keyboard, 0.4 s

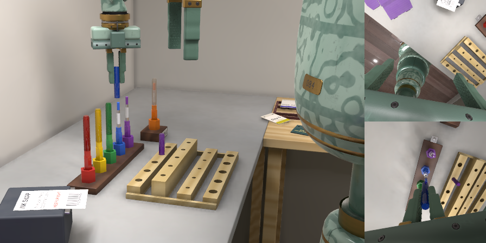R -153 231 1176, 1 100 1, 96 -1 26, 13. L 2 99 768, 0 100 0, -21 0 98, 110. Base. Camera 1238, 0 28 96, 100 -2 0

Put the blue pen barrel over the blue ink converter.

R> d3 f2 e15 j1 x4
